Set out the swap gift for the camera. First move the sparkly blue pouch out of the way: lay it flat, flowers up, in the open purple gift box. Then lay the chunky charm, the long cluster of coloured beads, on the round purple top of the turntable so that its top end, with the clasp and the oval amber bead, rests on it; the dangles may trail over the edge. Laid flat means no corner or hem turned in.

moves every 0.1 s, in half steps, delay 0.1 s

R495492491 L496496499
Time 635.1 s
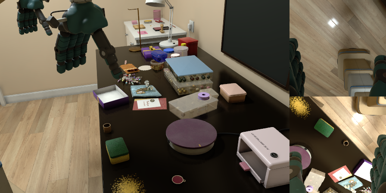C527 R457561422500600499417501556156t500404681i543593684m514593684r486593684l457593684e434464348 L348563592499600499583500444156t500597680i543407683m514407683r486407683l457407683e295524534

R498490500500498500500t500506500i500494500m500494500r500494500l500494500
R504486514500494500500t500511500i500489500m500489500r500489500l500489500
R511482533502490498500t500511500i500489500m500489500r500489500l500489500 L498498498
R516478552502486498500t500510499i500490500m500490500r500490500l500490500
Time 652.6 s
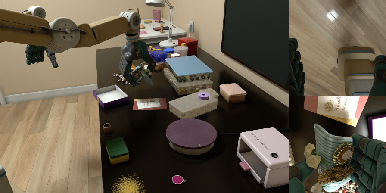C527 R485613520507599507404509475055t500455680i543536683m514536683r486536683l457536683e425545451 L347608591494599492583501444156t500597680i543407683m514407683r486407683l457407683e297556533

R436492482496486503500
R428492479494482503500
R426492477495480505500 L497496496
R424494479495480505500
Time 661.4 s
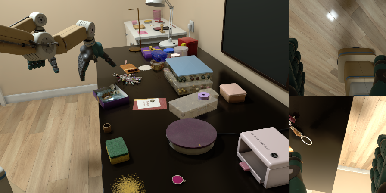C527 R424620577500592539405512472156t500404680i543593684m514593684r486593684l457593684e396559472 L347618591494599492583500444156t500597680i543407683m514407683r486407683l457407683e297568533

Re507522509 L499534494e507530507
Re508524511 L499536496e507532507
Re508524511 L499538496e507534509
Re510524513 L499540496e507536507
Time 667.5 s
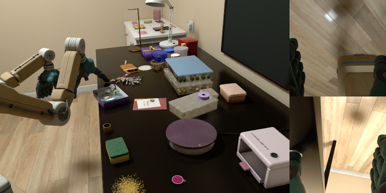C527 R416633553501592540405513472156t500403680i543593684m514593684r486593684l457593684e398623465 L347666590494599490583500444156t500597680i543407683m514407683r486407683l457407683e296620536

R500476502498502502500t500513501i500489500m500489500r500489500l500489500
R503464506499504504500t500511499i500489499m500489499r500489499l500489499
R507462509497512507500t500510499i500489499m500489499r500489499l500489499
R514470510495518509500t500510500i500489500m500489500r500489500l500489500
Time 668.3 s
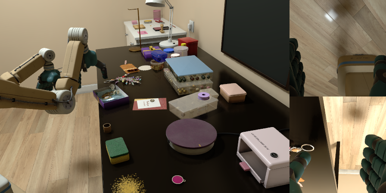C527 R421623557500594535400503492108t500429681i543563683m514563683r486563683l457563683e405610472 L347666590494599491583500444156t500597680i543407683m514407683r486407683l457407683e296620536

R520480511490528514500t500511500i500488500m500488500r500488500l500488500
R520480511490528512500t500511500i500488500m500488500r500488500l500488500
R520484509490530512500t500511500i500488500m500488500r500488500l500488500
R515486508490530512500t500511500i500488500m500488500r500488500l500488500
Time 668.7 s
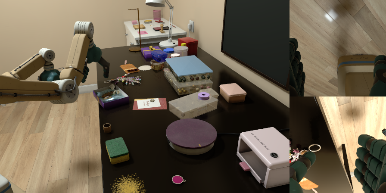C527 R425620560497596527401493514083t500440681i543549684m514549684r486549684l457549684e409600476 L347666590494599491583500444156t500597680i543407683m514407683r486407683l457407683e296620536

R517488503489530510500t500511500i500488500m500488500r500488500l500488500
R516490500491530507500t500511500i500488500m500488500r500488500l500488500
R514492498489532506500t500512500i500490500m500490500r500490500l500490500
R514494496487532506500t500512500i500495500m500495500r500495500l500495500
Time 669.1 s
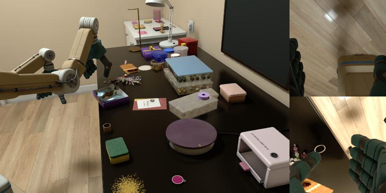C527 R429619561496598520408488537057t500451681i543534684m514534684r486534684l457534684e410592479 L347666590494599491583500444156t500597680i543407683m514407683r486407683l457407683e296620536

R512494496484530504500t500512500i500497500m500497500r500497500l500497500
R512496496484530500500t500502499
R512494496488532498500t500508498i500495499m500495499r500495499l500495499
R511494494493532497500t500504500i500499500m500499500r500499500l500499500
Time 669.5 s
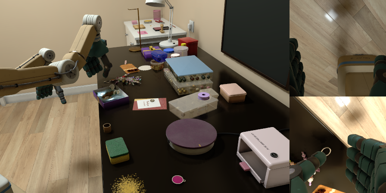C527 R432618561497600509420492559043t500461681i543530684m514530684r486530684l457530684e409583483 L347666590494599491583500444156t500597680i543407683m514407683r486407683l457407683e296620536

R513496494497534496500t500505500
R513496494499534496500t500504500
R513496494498534498500t500509498i500497499m500497499r500497499l500497499
R513494494496532501500t500501500i500501500m500501500r500501500l500501500
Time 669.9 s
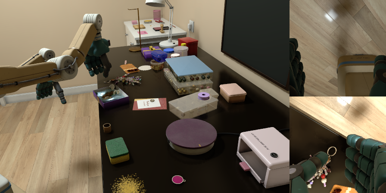C527 R435618561502600506437496578037t500466680i543529683m514529683r486529683l457529683e408581483 L347666590494599490583500444156t500597680i543407683m514407683r486407683l457407683e296620536

R513494494496532503500t500501500i500501500m500501500r500501500l500501500
R513494492496534503500t500499501
R513496492494534503500
R511496492496530503500
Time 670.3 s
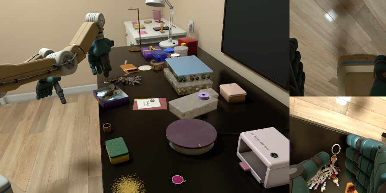C527 R437618560501600503456498590035t500468680i543529683m514529683r486529683l457529683e409576484 L347666590494599490583500444156t500597680i543407683m514407683r486407683l457407683e296620536

R509496491498524502500
R504496489498518500500
R501496492498510500500
R497496492
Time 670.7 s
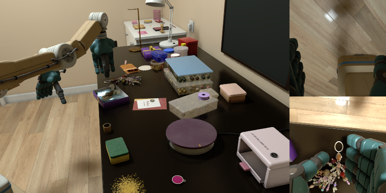C527 R440617560500600499475501597036t500467680i543529683m514529683r486529683l457529683e408569485 L347666590494599490583500444156t500597680i543407683m514407683r486407683l457407683e296620536

hold
hold
hold
hold
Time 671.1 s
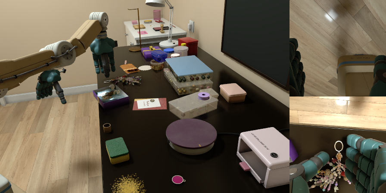C527 R440617560500600499476501597036t500467680i543529683m514529683r486529683l457529683e408568485 L347666590494599490583500444156t500597680i543407683m514407683r486407683l457407683e296620536

hold
R496498488
hold
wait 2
R495504491502500500500
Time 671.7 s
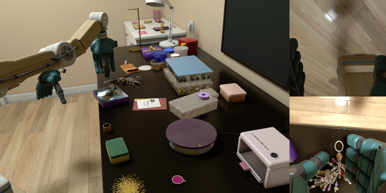C527 R440618560500600499475501597036t500467680i543529683m514529683r486529683l457529683e408569485 L347666590494599490583500444156t500597680i543407683m514407683r486407683l457407683e296620536

R495512491
R493524491502500502500
R493530493504500501500
R493534493504500501500
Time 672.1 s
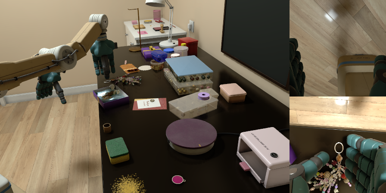C527 R440621560499600501476499597036t500467680i543529683m514529683r486529683l457529683e409576484 L347666590494599490583500444156t500597680i543407683m514407683r486407683l457407683e296620536

R495528495
R497520494502500500500
R497516492
R497510492
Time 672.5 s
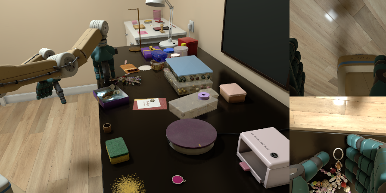C527 R439628560499600502476498597036t500467680i543529683m514529683r486529683l457529683e409581483 L347666590494599490583500444156t500597680i543407683m514407683r486407683l457407683e296620536

R497508494
hold
R497508494
hold
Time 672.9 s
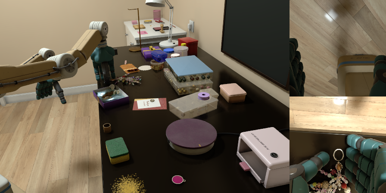C527 R439628560500600502476498597035t500468680i543529683m514529683r486529683l457529683e409580483 L346666590494599490583500444156t500597680i543407683m514407683r486407683l457407683e296620536

hold
Rt500504500i500496500m500496500r500496500l500496500
hold
Rt500504500i500496500m500496500r500496500l500496500
Rt500504500i500496500m500496500r500496500l500496500
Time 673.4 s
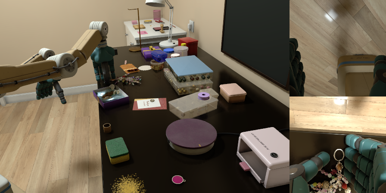C527 R439628560500600501476499597030t500469680i543525683m514525683r486525683l457525683e409580483 L347666590494599490583500444156t500597680i543407683m514407683r486407683l457407683e296620536

Rt500504500i500496500m500496500r500496500l500496500
Rt500504500i500496500m500496500r500496500l500496500
Rt500504500i500496500m500496500r500496500l500496500
Rt500504500i500496500m500496500r500496500l500496500
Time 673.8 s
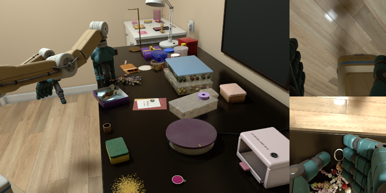C527 R439628560500600501476499597025t500470680i543521683m514521683r486521683l457521683e409580483 L347666590494599490583500444156t500597680i543407683m514407683r486407683l457407683e296620536

Rt500504500i500496500m500496500r500496500l500496500
Rt500499500i500496500m500496500r500496500l500496500
Rt500499500i500496500m500496500r500496500l500496500
Ri500496500m500496500r500496500l500496500
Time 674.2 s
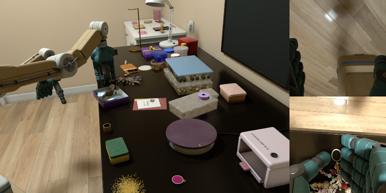C527 R439628560500600501475499597020t500470680i543517683m514517683r486517683l457517683e409580483 L347666590494599490583500444156t500597680i543407683m514407683r486407683l457407683e296620536

Ri500496500m500496500r500496500l500496500
Rt500499500i500496500m500496500r500496500l500496500
Ri500496500m500496500r500496500l500496500
Ri500496500m500496500r500496500l500496500
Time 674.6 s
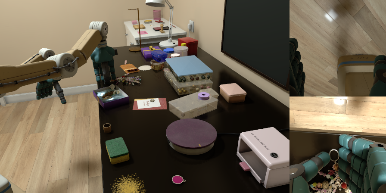C527 R439628560500600502475498597016t500469680i543511683m514511683r486511683l457511683e409580483 L347666590494599490583500444156t500597680i543407683m514407683r486407683l457407683e296620536

Ri500501500m500501500r500501500l500501500
Rt500505499i500499499m500499499r500499499l500499499
Rt500511497i500497498m500497498r500497498l500497498
Rt500518494i500493497m500493497r500493497l500493497
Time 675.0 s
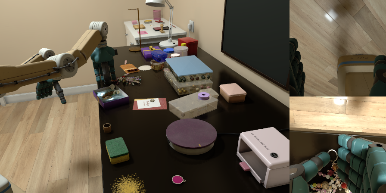C527 R439628560500600502475498597012t500471679i543510682m514510682r486510682l457510682e409580483 L347666590494599490583500444156t500597680i543407683m514407683r486407683l457407683e296620536

Rt500517495
Rt500509497i500497499m500497499r500497499l500497499
Rt500506499i500498500m500498500r500497500l500498500
Ri500497500m500497500l500497500
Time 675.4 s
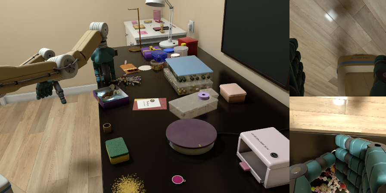C527 R439629560500600502475498597000t500481676i543506681m514506681r486506681l457506681e409581483 L347666590494599490583500444156t500597680i543407683m514407683r486407683l457407683e296620536

Rt500507498
Ri500497499m500497499r500497499l500497499
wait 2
R499498492
R499492492
R499484492
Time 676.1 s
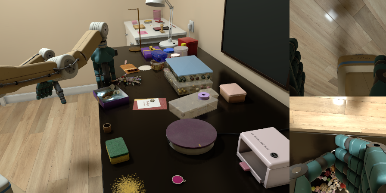C527 R439629560499600502476498597000t500481677i543505682m514505682r486505682l457505682e409581483 L347666590494599490583500444156t500597680i543407683m514407683r486407683l457407683e296620536

R499476494
R499474494
R501470492502500500500
R507466491504498497500
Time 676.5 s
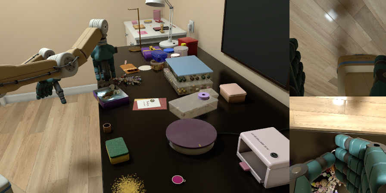C527 R439624560500600503476497597000t500481677i543505682m514505682r486505682l457505682e410579483 L347666590494599490583500444156t500597680i543407683m514407683r486407683l457407683e296620536

R515460490507498495500
R521454489509498495500
R524450488509498495500
R527448490509498493500
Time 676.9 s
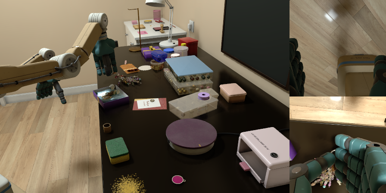C527 R444615559503600509474492596000t500481677i543505682m514505682r486505682l457505682e413579481 L347666590494599490583500444156t500597680i543407683m514407683r486407683l457407683e296620536

R525450490509498493500
R523452490509498493500
R519458491507498495500
R513470492506498497500
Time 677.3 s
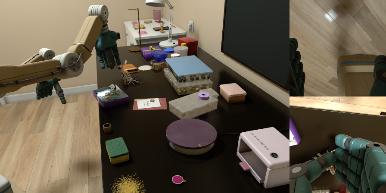C527 R449605558508598515472488595000t500481677i543505682m514505682r486505682l457505682e416578479 L347666590494599490583500444156t500597680i543407683m514407683r486407683l457407683e296620536

R507482493504500497500
hold
hold
R497496496
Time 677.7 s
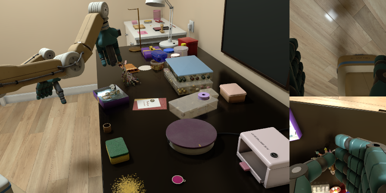C527 R450603558509598517472486595000t500481677i543505682m514505682r486505682l457505682e417578479 L347666590494599490583500444156t500597680i543407683m514407683r486407683l457407683e296620536

hold
hold
hold
R499490496 L500490498
R497478496e494470503 L500478498e511472504
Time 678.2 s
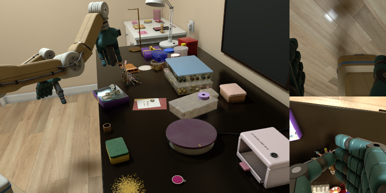C527 R450603558509598517472487595000t500481677i543505682m514505682r486505682l457505682e417577479 L347666590494599490583500444156t500597680i543407683m514407683r486407683l457407683e296620536

R497464496e492452501 L500464498e510454502
R497450496502500498500e490438500 L500452498e510442500
R497444494e490430502 L497446496e510438502
R497448496e490428502 L498448498e510438502
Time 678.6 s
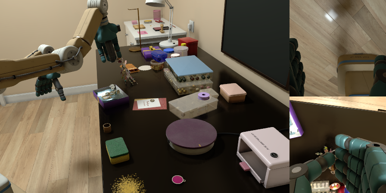C527 R450595558510598517471486595000t500481677i543505682m514505682r486505682l457505682e416567478 L347658590494599491583500444156t500597680i543407683m514407683r486407683l457407683e296611536

R499454496e490432500 L500454498e510440500
R499458494e490436500 L499458496e510442498
R499456494e490436500 L499456496e510442498
R497456494e490434500 L498456498e510442500
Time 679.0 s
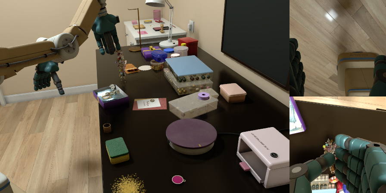C527 R450585558510598517472486595000t500481677i543505682m514505682r486505682l457505682e414555477 L347648590494599490583500444156t500597680i543407683m514407683r486407683l457407683e297600535

R497456496e490434502 L498456498e510442500
R497458496e490434502 L500456498e510442500
R497460494e490436502 L499458496e510442500
R497458494e490434502 L497458496e510440500
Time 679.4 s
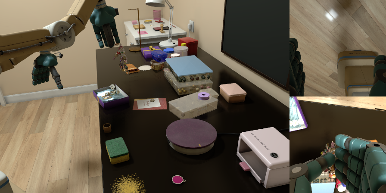C527 R450577558510598517471487595000t500481677i543505682m514505682r486505682l457505682e413544477 L347639591494599490583500444156t500597680i543407683m514407683r486407683l457407683e297590535

R497456494e490432502 L497456496e510440500
R497458492e490430502 L499456496e510440502
R497462492e490434502 L499462496e512440500
R497470494e490440502 L499470496e512442500
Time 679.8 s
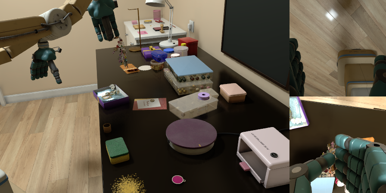C527 R450568557510598517472487595000t500481677i543505682m514505682r486505682l457505682e412534476 L347631590494599490583500444156t500597680i543407683m514407683r486407683l457407683e297579534

R497484494500500500500 L499482496
hold
L497498496
L500492498500500500500
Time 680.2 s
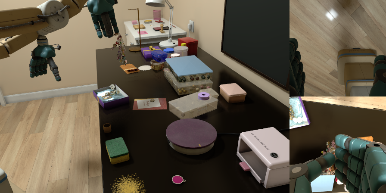C527 R450566557509598516472487595000t500481677i543505682m514505682r486505682l457505682e411531476 L347629590493599490583500444156t500597680i543407683m514407683r486407683l457407683e297576533

hold
hold
R497496492
R500496490500498500500
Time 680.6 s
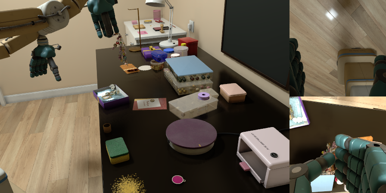C527 R450566558509598516472487595000t500481677i543505682m514505682r486505682l457505682e412531476 L347628590493599490583500444156t500597680i543407683m514407683r486407683l457407683e297576533

R506496485500494498500
R513496478499488496500
R522498470499484496500
R531500463497478496500
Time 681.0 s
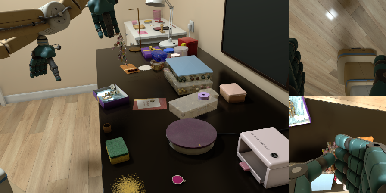C527 R453566555510598517465488593000t500481677i543505682m514505682r486505682l457505682e414533474 L347628590493599490583500444156t500597680i543407683m514407683r486407683l457407683e297576533

R540498455495472495500
R543498451495468493500
R547498448496468490500
R546500446497466492500
